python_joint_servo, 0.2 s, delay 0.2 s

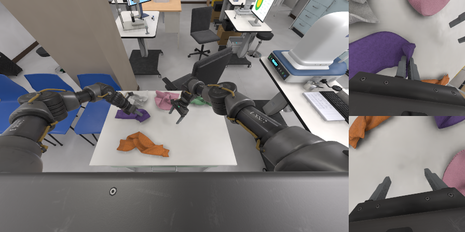R joints 69 -6 -115 29 -54 40 13, 552 1 850, -28 45 -85, 85 53 0, 88. L joints 66 36 -96 66 -47 16 84, 573 242 859, 3 -50 -87, -59 -71 39, 7. Torso joints 872. Base. Camera 119 0 1554, 53 0 -85, 0 -100 0
right.servo_j([1.205, -0.112, -2.013, 0.501, -0.936, 0.693, 0.225])
right.gripper.move(0.088)
left.servo_j([1.150, 0.621, -1.684, 1.146, -0.818, 0.280, 1.474])
left.gripper.move(0.007)
torso.move(0.872)
base.move(0.000, 0.000, 0.000)

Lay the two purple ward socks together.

right.servo_j([1.205, -0.112, -2.013, 0.500, -0.936, 0.694, 0.225])
left.servo_j([1.115, 0.521, -1.710, 0.785, -0.838, 0.634, 1.427])
